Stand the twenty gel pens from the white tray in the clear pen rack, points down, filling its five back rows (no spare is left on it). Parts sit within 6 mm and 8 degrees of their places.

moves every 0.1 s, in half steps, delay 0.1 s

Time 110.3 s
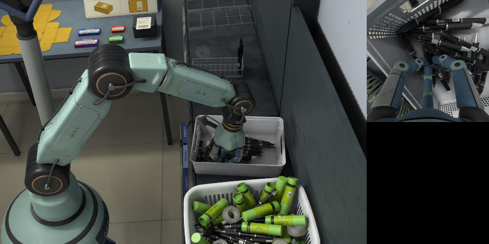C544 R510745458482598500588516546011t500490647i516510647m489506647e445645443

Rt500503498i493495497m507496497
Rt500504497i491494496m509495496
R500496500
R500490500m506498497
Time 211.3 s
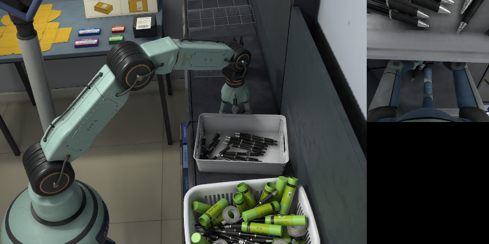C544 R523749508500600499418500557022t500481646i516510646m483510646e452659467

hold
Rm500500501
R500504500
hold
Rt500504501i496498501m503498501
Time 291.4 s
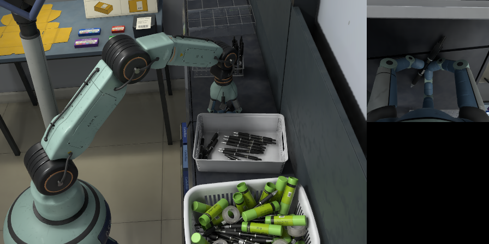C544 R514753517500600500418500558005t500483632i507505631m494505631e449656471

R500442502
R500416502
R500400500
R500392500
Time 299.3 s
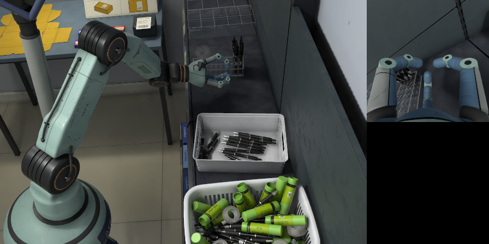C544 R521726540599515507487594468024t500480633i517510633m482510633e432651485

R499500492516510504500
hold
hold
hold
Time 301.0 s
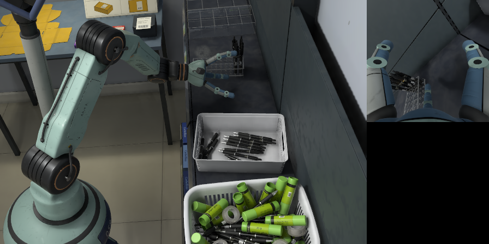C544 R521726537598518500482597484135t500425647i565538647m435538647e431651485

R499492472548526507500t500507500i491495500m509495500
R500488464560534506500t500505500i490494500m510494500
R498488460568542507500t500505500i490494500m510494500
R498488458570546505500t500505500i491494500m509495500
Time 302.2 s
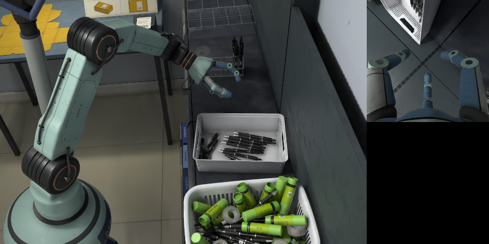C544 R519721511576551460533523592062t500453647i531518647m470518647e429643475

R500492460559558492500t500512500i490494500m510494500
R500492460557560492500t500513500i495497500m505497500
R500494460557562492500t500513500i496498500m504498500
R500494458555566492500t500504500i497498499m503498499
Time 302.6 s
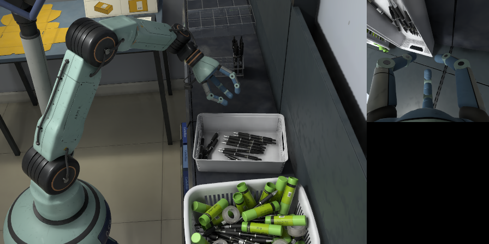C544 R518720502561565455570482569036t500469647i521512647m479512647e430641470

R498494458553566492500t500503498i493496497m507496497
R498496458549568491500t500504500i499500500m501500500
R500496458547570491500t500505499i497498499m503498499
R500496458545572491500t500507498i494497497m505497497
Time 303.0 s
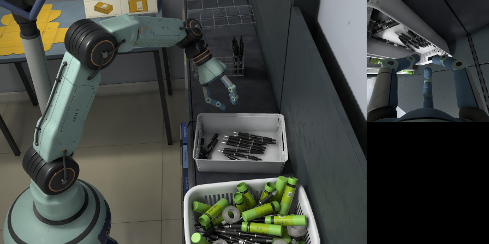C544 R517719493543579457590459515026t500475646i517510646m483510646e431640464

R500496458543572492500t500502500i502501500m498501500
R498498458541572494500i504502501m496502501
R501498456539574494500
R501498456537576494500
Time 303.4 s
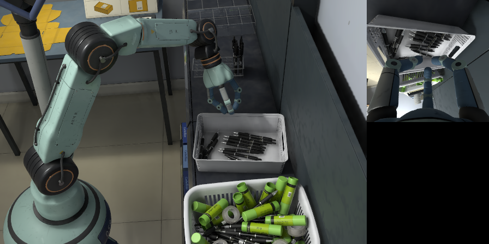C544 R517719484527590465578459453025t500478646i517510646m483510646e432638458

R498500458537578496500
R498500458534578498500
R498500458532578499500
R498500458530578501500
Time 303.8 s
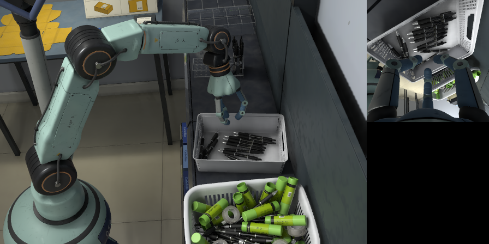C544 R516719476512597478535475410027t500478646i519511646m481511646e433637451

R498502458528578503500
R500502462524568505500
R499500470519558506500
R500500478514542503500
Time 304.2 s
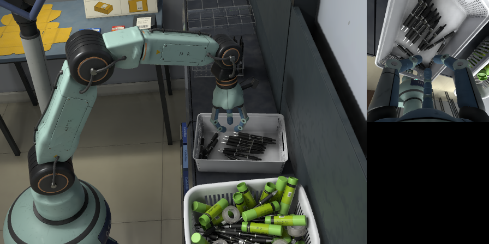C544 R515719468502600494482495402027t500478646i519511646m481511646e434636445

R499500486508526503500
R499500494504512502500
hold
hold
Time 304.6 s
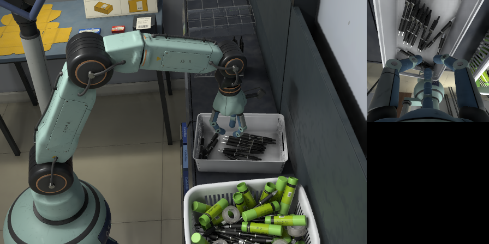C544 R515719465500600500465500406027t500478646i519511646m481511646e434636444

R508510499
R519522496t500503499i496498499m504498499
R533540491t500503500i498499500m502499500
R545556489500498500500t500503499i497498499m503498499
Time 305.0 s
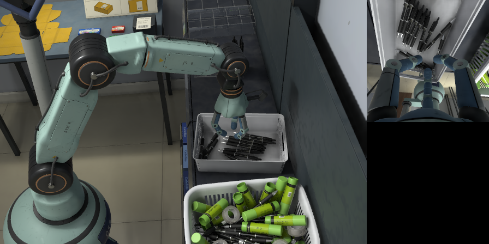C544 R518722465500600500465500406025t500479646i518510646m482510646e438639445

R554566488t500501501i500500501m500500501
R554568488500498498500t500501499i497498499m503498499
R543566489t500498501i501501501m499501501
R529560493500498498500t500499501i500500501m500500501
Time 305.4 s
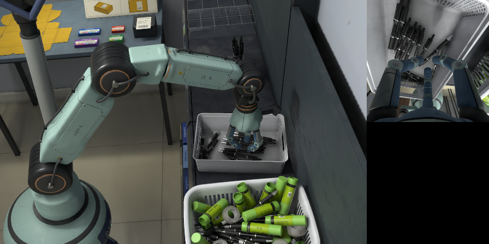C544 R529737462499600500467500406020t500482646i516509646m484509646e450648445

R512550497m499501501
R500536500
R485522506t500501500
R475512511
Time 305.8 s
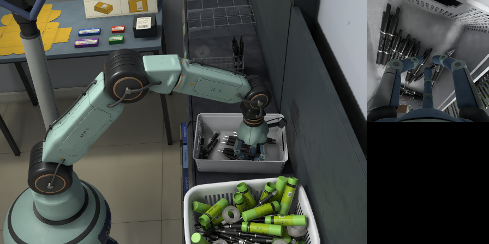C544 R531746461500600500467500406022t500480647i517510647m483510647e452650446

R471506511
R475504509
R485504506
R491504505
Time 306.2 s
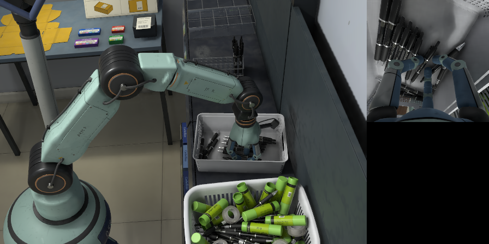C544 R526748464501600500467500406022t500481647i517510647m484510647e449647446

Rt500499500
Ri500500499
R500504500
Rm499500500
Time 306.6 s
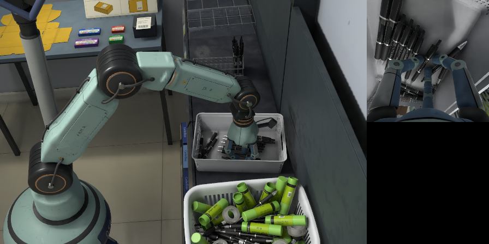C544 R525748464500600500467500406021t500481646i516509647m484510646e449647446

Rt500504500i496498500m504497500
Ri497498500
Rt500505500i497498500
Rt500501500i496498500m504498500
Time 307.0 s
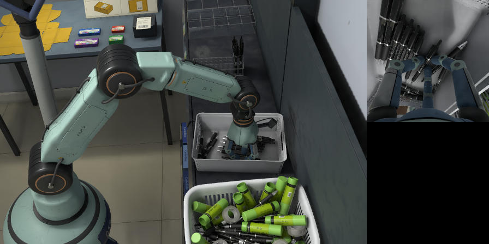C544 R525748464500600500467500406016t500484647i514508646m486508646e449647446

Rt500499500i496498500m504497500
Ri496497500m504497500
Ri496497500m505497500
Ri496497500m505497500
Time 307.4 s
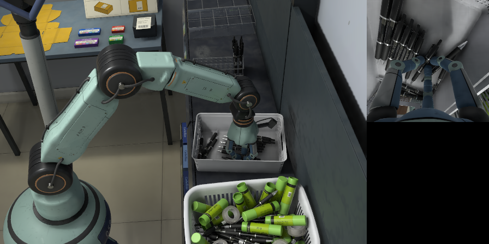C544 R525748464500600500467500406012t500483647i511507647m489506647e449647446

Ri495497500m505497500
Ri495497500m505497500
Rt500502499i498498499m502499499
Rt500506497i495497496m505497496
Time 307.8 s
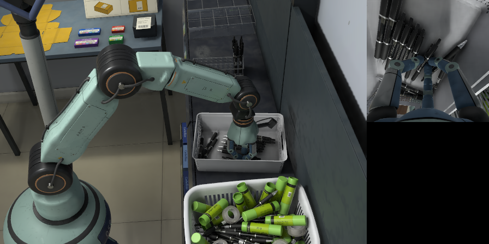C544 R525748464500600500467500406007t500481647i507505648m493504648e449647446

Rt500509496i491495493m509495493
Rt500510496i490494494m510494494
hold
Rt500508497i492494495
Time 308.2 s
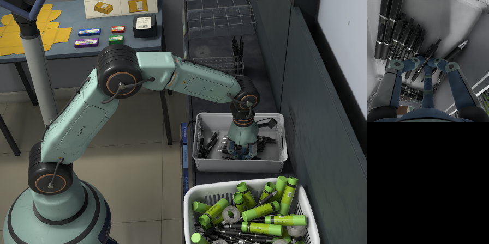C544 R525748464500600500467500406005t500483646i506505646m494504646e449647446

hold
hold
hold
R500496498
R500486498
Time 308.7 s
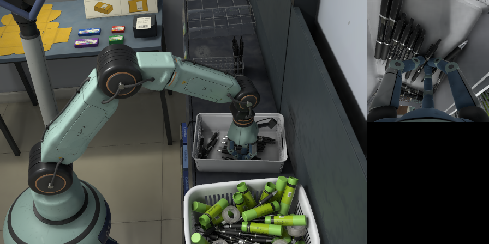C544 R525748464500600500467500406005t500483647i506504646m494504646e449647446

R502460500
R502436500
R500418500
R500410500
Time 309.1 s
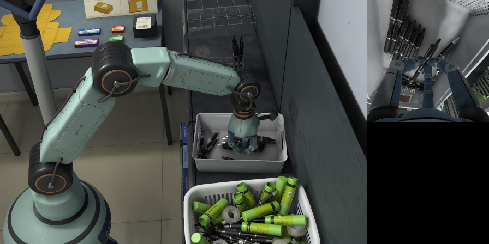C544 R525735464500600500467500406005t500483647i506504646m494504646e445644446

R500430500
R500454500
R500478500
Rt500503498i491497495
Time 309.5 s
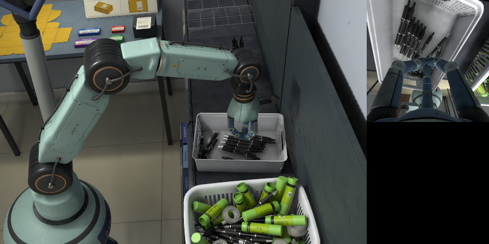C544 R525724464500600500467500405000t500488644i507501645m495501645e443642445

Rt500500502i497501501m502501501
hold
Rt500498502i501503501m498503501
R493498493500498500500t500490501i512509500m487509500
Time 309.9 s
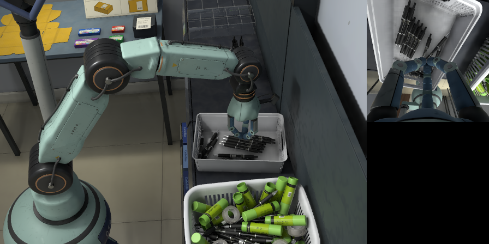C544 R525724464500600500467500405001t500488646i507503647m493502647e443642445

R483492486500492500500t500490500i512508499
R470486477500486500500
R461482470500484500500m495503500
R463482470500484500500
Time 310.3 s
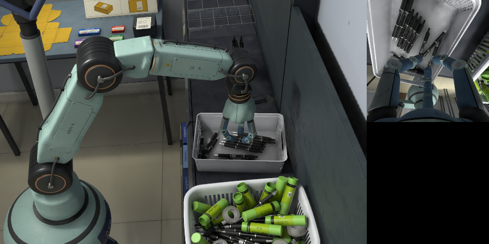C544 R519721459501600500476500403026t500478646i518510646m482510647e436638443

R468488477500486502500
R481494486500492502500
hold
hold
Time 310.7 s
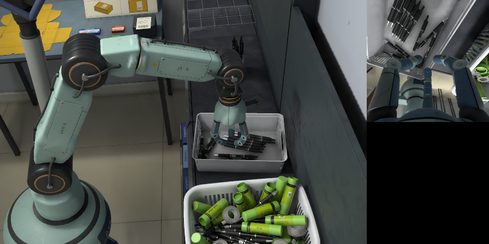C544 R515719456500600500482500402027t500478646i519511646m481511647e432635441

R506510505t500502500i498499500m502499500
R515524510500498500500t500502499i497498499m504498498
R527546515t500506498i493496497m508495496
R536562520500496502500t500501500i498499499m502499499
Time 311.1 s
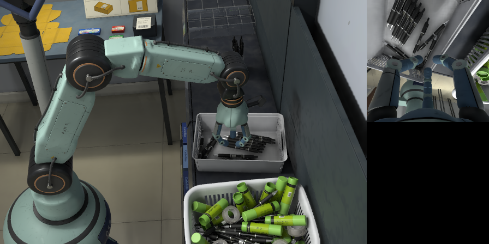C544 R518725458500600500483500401021t500480646i516509646m485509645e436638442

R542572525500496500500t500503499i496498498m504498498
R538574524t500497501i503502502m496502502
R528568517500498498500t500501500i499499500m501500500
R515558510t500504498i495497498m505497498
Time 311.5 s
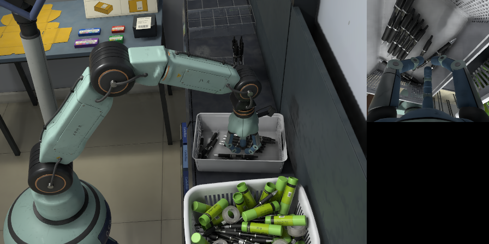C544 R526740462499600500485500401019t500481646i515509646m485508645e447646445

R502542504t500506498i492496497m507496497
R490528503t500498501i503502502m497502502
R482516502
R479508504m493504503
